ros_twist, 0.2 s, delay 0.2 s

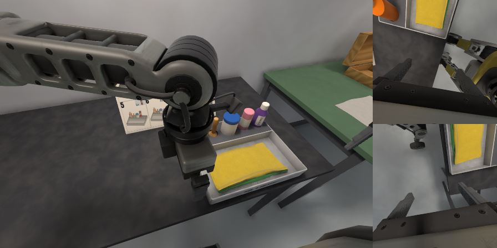R 181 -439 222, 1 0 -100, 99 10 1, 110. L 263 -47 222, 0 0 -100, -100 -10 0, 110. Base. Camera 118 -15 512, 67 -13 -73, -19 -98 0

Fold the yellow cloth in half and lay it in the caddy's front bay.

right_twist: {linear: {x: 0.000, y: 0.000, z: 0.000}, angular: {x: 0.00, y: 0.00, z: 0.00}}
right_gripper: {position: 0.110}
left_twist: {linear: {x: 0.000, y: 0.000, z: 0.000}, angular: {x: 0.00, y: 0.00, z: 0.00}}
left_gripper: {position: 0.110}
cmd_vel: {linear: {x: 0.000, y: 0.000}, angular: {z: 0.00}}
